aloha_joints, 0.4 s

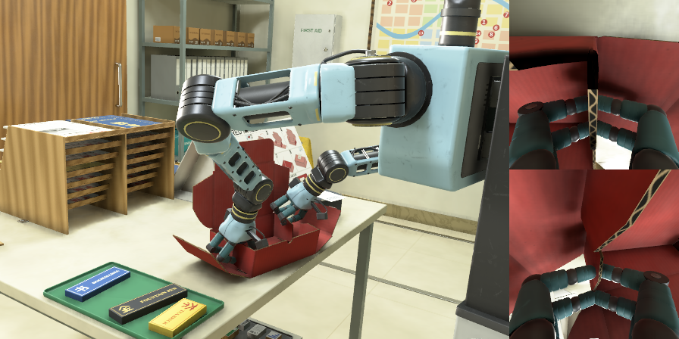R joints 39 41 -71 101 25 -49 -25, 523 -98 54, 56 28 -78, -14 96 24, 0, tips 19 -5 106, 19 8 110, -19 5 107, -19 -4 106. L joints 82 30 -125 98 51 -49 -3, 479 130 14, 33 -1 -94, 5 100 0, 0, tips 19 5 107, 19 -7 107, -19 -6 107, -19 6 107. Torso joints 772. Base. Camera -336 911 516, 67 -70 -23, -72 -70 5
[1.435, 0.531, -2.182, 1.703, 0.890, -0.862, -0.052, 0.00, 0.019, 0.005, 0.107, 0.019, -0.007, 0.107, -0.019, -0.006, 0.107, -0.019, 0.006, 0.107, 0.685, 0.715, -1.248, 1.765, 0.438, -0.856, -0.439, 0.00, 0.019, -0.005, 0.106, 0.019, 0.008, 0.110, -0.019, 0.005, 0.107, -0.019, -0.004, 0.106, 0.772, 0.000, 0.000, 0.000]

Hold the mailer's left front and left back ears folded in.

[1.354, 0.550, -2.189, 1.746, 0.536, -0.899, 0.185, 0.00, 0.019, -0.004, 0.099, 0.019, 0.008, 0.095, -0.019, 0.009, 0.093, -0.019, -0.009, 0.093, 0.681, 0.705, -1.252, 1.743, 0.435, -0.840, -0.441, 0.00, 0.019, 0.005, 0.099, 0.019, -0.011, 0.090, -0.019, -0.010, 0.093, -0.019, 0.010, 0.093, 0.772, 0.000, 0.000, 0.000]
